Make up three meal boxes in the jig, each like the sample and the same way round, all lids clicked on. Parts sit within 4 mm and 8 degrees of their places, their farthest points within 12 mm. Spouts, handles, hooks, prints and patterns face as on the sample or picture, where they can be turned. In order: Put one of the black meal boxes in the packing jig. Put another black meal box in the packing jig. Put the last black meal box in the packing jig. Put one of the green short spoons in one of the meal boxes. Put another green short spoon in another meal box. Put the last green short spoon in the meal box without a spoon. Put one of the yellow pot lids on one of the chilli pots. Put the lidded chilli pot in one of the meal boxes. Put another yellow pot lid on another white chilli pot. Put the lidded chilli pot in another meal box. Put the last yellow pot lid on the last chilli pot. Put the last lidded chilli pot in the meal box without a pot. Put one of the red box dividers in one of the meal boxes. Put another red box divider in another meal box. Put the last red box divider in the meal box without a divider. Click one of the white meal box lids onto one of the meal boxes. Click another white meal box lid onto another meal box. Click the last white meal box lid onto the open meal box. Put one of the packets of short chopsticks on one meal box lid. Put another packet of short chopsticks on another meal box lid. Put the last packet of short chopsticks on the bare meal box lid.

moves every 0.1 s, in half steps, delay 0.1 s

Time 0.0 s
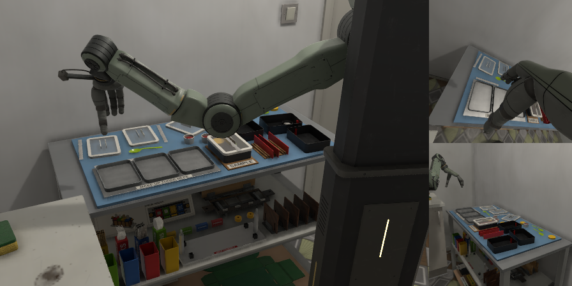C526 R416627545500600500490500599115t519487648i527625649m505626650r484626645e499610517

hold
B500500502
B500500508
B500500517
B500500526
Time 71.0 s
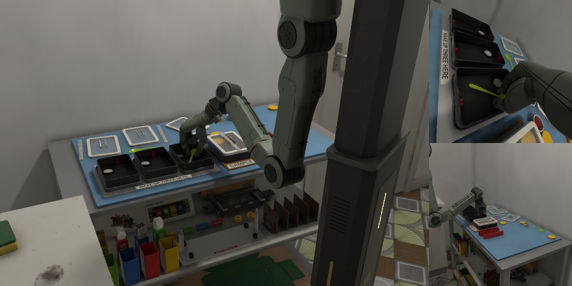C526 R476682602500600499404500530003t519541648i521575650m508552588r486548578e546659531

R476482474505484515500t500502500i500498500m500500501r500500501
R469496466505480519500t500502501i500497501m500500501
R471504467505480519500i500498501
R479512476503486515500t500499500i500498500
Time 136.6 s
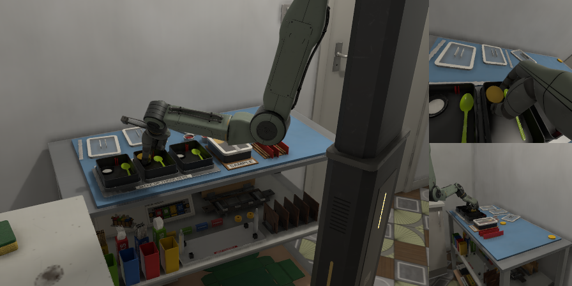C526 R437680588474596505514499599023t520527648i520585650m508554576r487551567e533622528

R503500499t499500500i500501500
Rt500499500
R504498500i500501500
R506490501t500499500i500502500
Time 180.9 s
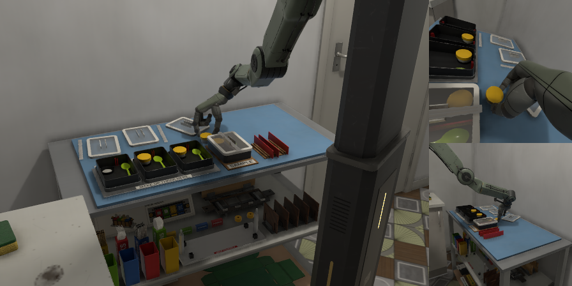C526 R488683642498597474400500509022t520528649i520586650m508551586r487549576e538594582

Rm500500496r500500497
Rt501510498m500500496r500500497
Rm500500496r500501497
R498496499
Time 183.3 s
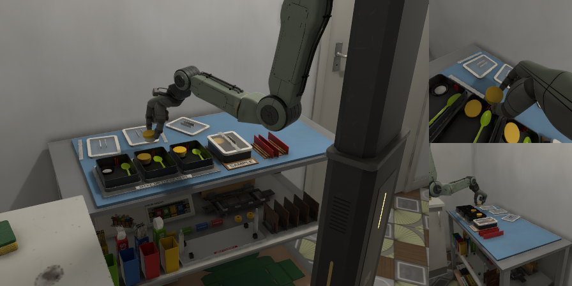C526 R440662601478597487451500587023t520528648i520586650m508554576r487551567e539613532

R436494447499536502500
R434494446499538502500
R437494445500538500500
R436494447500536500500
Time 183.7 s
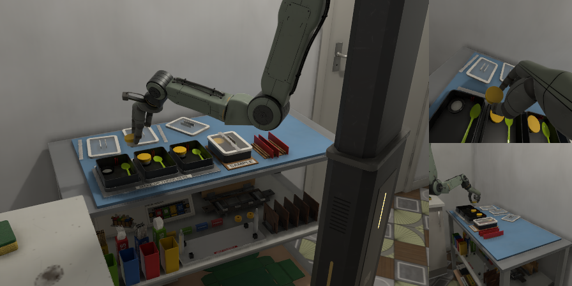C526 R424661588474597495481500598023t520528648i520586650m508554576r487551567e527611531

R436498447499536502500
R438510448497534501500
R447522455498530499500
R468530472500520500500
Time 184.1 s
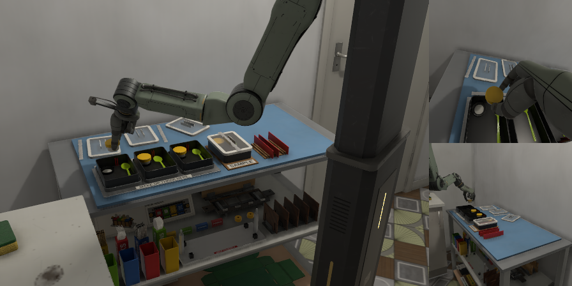C526 R410662577474596502507500600023t520528648i520586650m508554576r487551567e510605529

R486530488500508500500
R498518496
hold
hold
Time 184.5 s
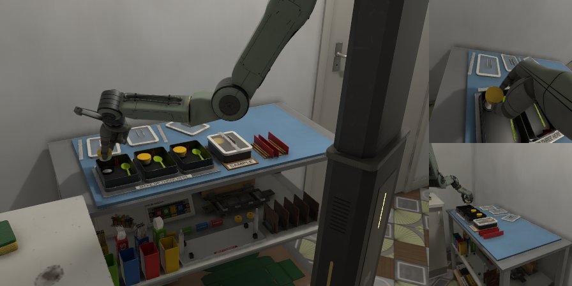C526 R407667574474597504514500599023t520528648i520586650m508554576r487551567e506603529

hold
hold
R502516501
R502532501
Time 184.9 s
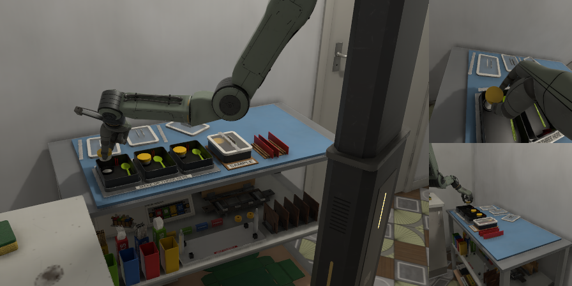C526 R407667574474597504514500599023t520528648i520586650m508554576r487551567e507604529

R502536501
R499534502
R500530500
R500526500
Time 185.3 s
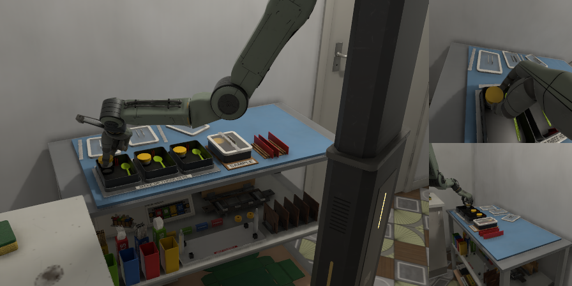C526 R407675575474597504513500599023t520528648i520586650m508554576r487551567e505603529

R503524499
R502520501
R500510500
hold
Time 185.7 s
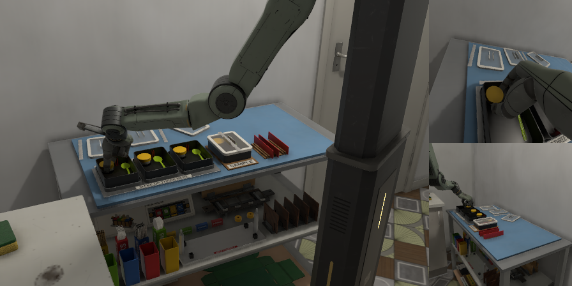C526 R407680574474596504514500599023t520528648i520585649m508554576r487551567e504602529

hold
hold
R500502500t501505499i501495499
R503498499t499500500i500501500
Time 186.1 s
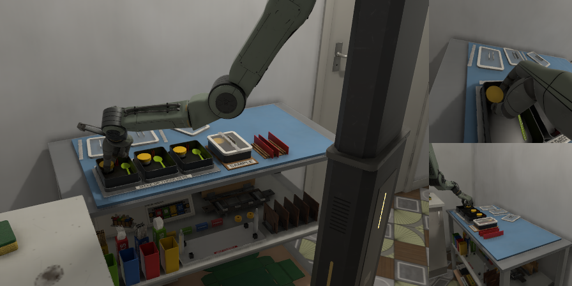C526 R408680574474596504514499599023t520528648i520585649m508554576r487551567e504602529

R504498500t500499500
R504498500
R506490501t500499500i500501500
R507482500
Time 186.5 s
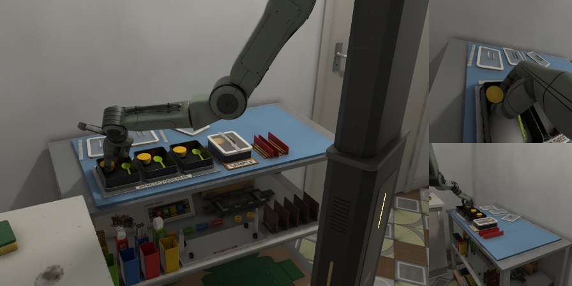C526 R408680574474596504514500599025t520526649i520587650m508554576r487551567e505603529

R505478499
R505476499t500499500m500500501r500500501
R505476499m500499506r500498506
R505482499m500500507r500499506
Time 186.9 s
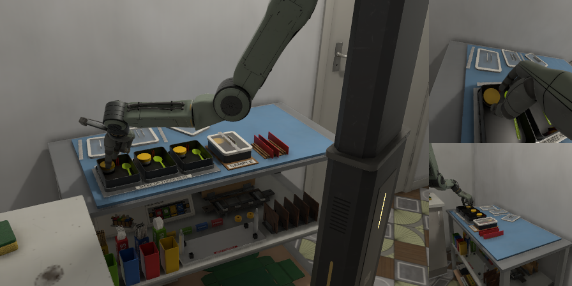C526 R409675574474596504513500599026t520526649i520587650m508554576r487551567e508604529

R503490499t500499500m500500507r500499507
Ri500501500m500500507r500499507
Rm500499506
Rm499500503
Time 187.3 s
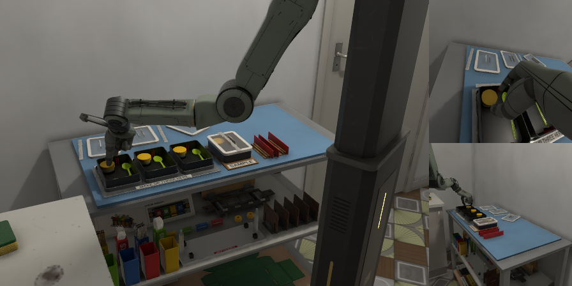C526 R410673574474596504513500599027t519525649i520588650m508554585r487549576e509605529

R503498502t500502500i500499500m499499502r500500502
R514498508498496496500t500505500i500496500r500500501
R529500514493490492500i500492500
R546500524490482485500t500504500i501491500
